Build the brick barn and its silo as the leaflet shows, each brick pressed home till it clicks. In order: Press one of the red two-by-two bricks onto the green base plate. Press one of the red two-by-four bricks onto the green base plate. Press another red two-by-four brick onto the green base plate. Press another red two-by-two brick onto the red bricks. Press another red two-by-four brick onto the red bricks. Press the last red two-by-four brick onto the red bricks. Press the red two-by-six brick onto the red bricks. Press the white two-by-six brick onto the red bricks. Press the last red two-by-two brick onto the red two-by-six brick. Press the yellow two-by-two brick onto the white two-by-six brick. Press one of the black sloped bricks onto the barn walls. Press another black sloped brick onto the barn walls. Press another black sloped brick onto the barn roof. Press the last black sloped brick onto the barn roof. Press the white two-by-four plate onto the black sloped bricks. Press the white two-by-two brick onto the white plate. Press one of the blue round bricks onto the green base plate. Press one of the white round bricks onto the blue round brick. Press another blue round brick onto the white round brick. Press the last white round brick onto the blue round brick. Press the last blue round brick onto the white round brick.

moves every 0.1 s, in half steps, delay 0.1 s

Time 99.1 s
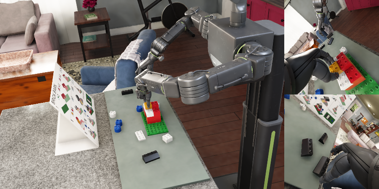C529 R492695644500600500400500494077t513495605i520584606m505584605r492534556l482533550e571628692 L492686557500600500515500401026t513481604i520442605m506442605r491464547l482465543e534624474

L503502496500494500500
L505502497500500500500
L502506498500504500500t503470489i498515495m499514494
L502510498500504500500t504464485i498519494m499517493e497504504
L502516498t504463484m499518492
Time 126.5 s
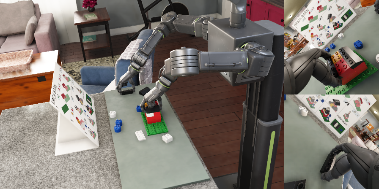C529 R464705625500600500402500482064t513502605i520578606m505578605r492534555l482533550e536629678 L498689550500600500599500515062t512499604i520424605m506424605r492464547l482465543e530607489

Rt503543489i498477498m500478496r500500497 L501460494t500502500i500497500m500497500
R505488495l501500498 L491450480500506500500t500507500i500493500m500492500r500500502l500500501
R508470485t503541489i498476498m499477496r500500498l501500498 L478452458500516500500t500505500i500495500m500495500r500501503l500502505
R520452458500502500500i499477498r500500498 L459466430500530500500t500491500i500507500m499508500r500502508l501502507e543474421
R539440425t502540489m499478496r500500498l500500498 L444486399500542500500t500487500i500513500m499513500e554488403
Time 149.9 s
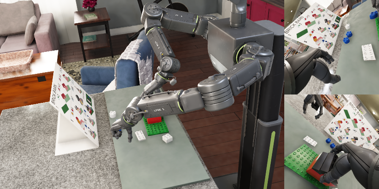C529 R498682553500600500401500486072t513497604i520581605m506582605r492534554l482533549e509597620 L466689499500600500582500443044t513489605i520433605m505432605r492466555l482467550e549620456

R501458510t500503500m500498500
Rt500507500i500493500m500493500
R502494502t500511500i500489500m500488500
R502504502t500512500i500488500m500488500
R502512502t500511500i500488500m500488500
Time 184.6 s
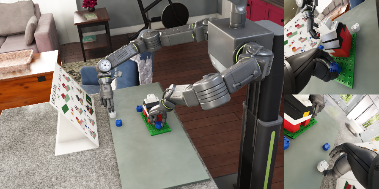C529 R447695570500600500508500400045t513511604i520568605m505568605r492534555l482533550e506636629 L503699534500600500586500449025t513479604i520441605m505442605r492464547l481465543e546620459

L502500500
L504504499i498511497m500509497
L504506499498498502500t502480494
L504508499498500502500t502481494
L502506498498502502500i499510497m500508497
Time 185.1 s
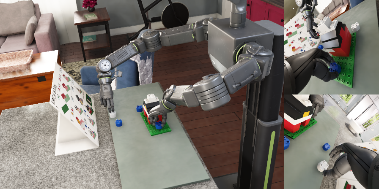C529 R447695570500600500508500400045t513511604i520568605m505568605r492534555l482533550e506636629 L503700533499600499586500449025t513479604i520441605m505442605r492464547l481465543e546620459

L502504498498496500500t502482494
L502500498500490500500t502483495
L504500499500498500500t502482495i498510498
L506500501500510500500t502480494
L504500503500504500500m500509497
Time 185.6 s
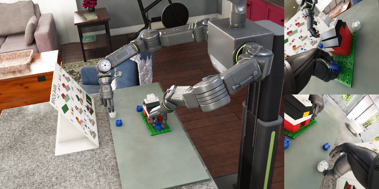C529 R447695570500600500508500400045t513511604i520568605m505568605r492534555l482533550e506636629 L504701533499600499587500451025t513479604i520441605m505442605r492464547l481465543e546621459

L501500504500492500500i499511497
L500500502500496500500t502481494m500509497
L498500502500508500500
L500500500500506502500
L502502498500496502500t502478493i498512497m500510497
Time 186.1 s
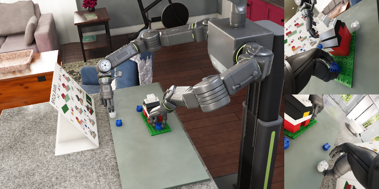C529 R447695570500600500508500400045t513511604i520568605m505568605r492534555l482533550e506636629 L503701533499600499586500449025t513479604i520441605m505442605r492464547l481465543e546621459

L504508499500494500500t503468487i497517495m500515494
L504514501500498500500t504467486i497518494
L504518501i498519494m499517494
L504520501m499516494e495508503
hold
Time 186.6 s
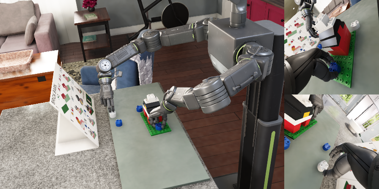C529 R448695570500600500508500400045t513511604i520568605m505568605r492534555l482533550e506636629 L503702533499600499587501450024t512478604i521442605m504442605r492464547l481465543e546623459

Lt504469487i497517495m500514494
Lt504471488i497516495m500514495
Lt504472489
L502514498m501513495
hold
R502502500 L502512498i498515496
R502518500 L504506501
R502534502 L504500501t502478493i498511497m499510497
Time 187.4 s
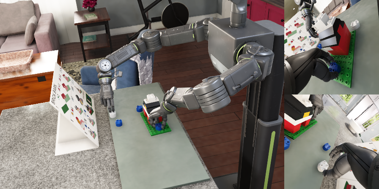C529 R448695570500600500508500400045t513511604i520568605m505568605r492534555l482533550e506636629 L503702533498600499587501450024t513478604i521442605m506442604r492464547l481465543e546623459

R502544502 L504498501t501492498i499504499m500504499
R502544500t500503500i500497500m500497500 L504496501t500501500i500499500m500499500
R504532501t500509500i500492500m500492500 L504496501t500501500i500499500
Rt500506500i500494500m500494500 L504490499t500502500i500499500m500499500
Rt501511498i500495499m500495499l500500499 L503474494t500502500i500498500m500498500
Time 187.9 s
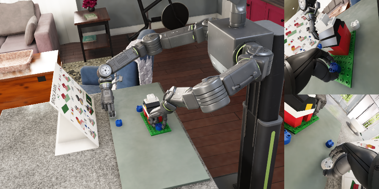C529 R447702570500600500508500400038t513514605i520565606m505565605r492534555l482533550e506640627 L503702533499600499587500450028t513480604i521440605m505440605r492464547l481465543e546622459

Rt500501500i500497500m500498500l501500500 L498456484500498500500t500507500i500495500m500494500r500501501l500501501
Rt500503500i500495500m500495500 L489452452500492500500t500508500i499493500m500493500r500502503l500500502
R504494501t500506499i500497499m500497499 L478454416502486500500t500503500i499498500m500498500r500501505l500501503
R509472495500498500500t502523493i499491498m500491497r500500498l500500498 L468458380502480498500t500503500i499497500m500497500l501502505e577470440
R518448488500496500500t504536484i498484495m499485493e496466516 L463458359502476498500t500502500r500500502e588484436
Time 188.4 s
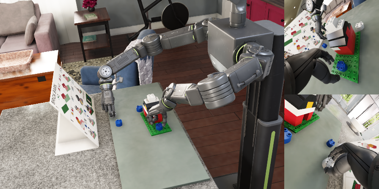C529 R448703571500600500508500400027t513520604i520559605m505559605r492534555l483533550e506640627 L501694525499600499589500454041t512487604i520434605m505434605r492466551l481465545e554616452

R540426475500492500500t504535483i498482494m499483493r500500498l500500498 L470464372502478498500i500498500r500500502l500500502e580498447
R566416461500486500500t504534484i498480493m499481492r500500498l500500498 L478472402500482500500l500500501
R593414444500480500500t503532486i498481494m500482493r500500498 L486482441r500500502l500500501
R612414433500476500500t503529488i498483495m500484494r500500498l501500498 L494490471r500500502
R624414425500474498500t502525490i498486496m500487495r500500498
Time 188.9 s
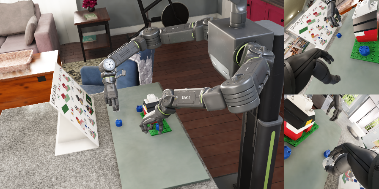C529 R457689563499600500516500401024t513522604i520559605m505559605r492534552l482533547e506630634 L496689505500600500594500465045t512489604i520432605m505432605r492466554l482467549e565615445

R628414421500472498500t502522493i498488497m500489497r500500498l500500498e498450502 Lr500500501l501500501
R633418418500470498500t501519494i499489497m500490497r500500498e496448485 L502500500r500500501
R633430418500470498500t501517495i499490498m500491497r500500498l500500498
R633460418500470498500t501516495i499491498m500492497r500501498l500501499
R631494419498472498500t501515496i499492498
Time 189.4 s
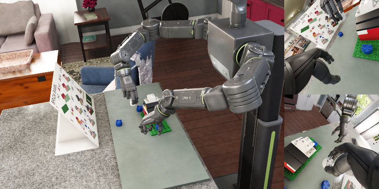C529 R481674548499600501534501406025t513521604i520559605m505559605r492534549l482533544e505621633 L496689504500600500594500465045t512489604i520432605m505432605r492466555l483467550e565616445

R617530428498474498500
R602554438498478498500t501518494i499490497m500491497r499501499l500501499e491524448
R575568456500484500500t501521493e494530457
R548574472500490500500t502523492i498489497m500490496e497536467
R526576488t502525491i498488497m500489496r500501500e499538480
